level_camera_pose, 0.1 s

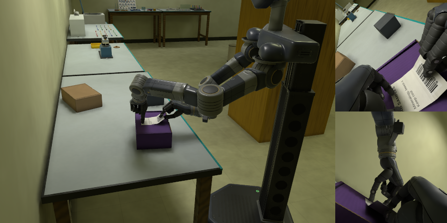R -12 575 1213, -82 57 -6, -57 -82 -4, 0, tips 15 42 123, 17 53 125, 7 45 63, -10 43 56, -22 42 50. L -104 583 1200, 0 100 0, 13 0 -99, 13, tips 15 -27 124, 15 -65 125, 6 -43 74, -10 -41 66, -21 -39 60. Base. Camera 677, 1 41 91, 100 -2 0
R497644553418557494443418496000t500500500i500500500m500500500r500500500l500500500 L474646550500600500513500401013t500500500i500500500m500500500r500500500l500500500 B500500500

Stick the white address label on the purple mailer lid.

R496644553418557494443418496000t502510496i502488495 L474647550500600500513500401013t500499500i499498501
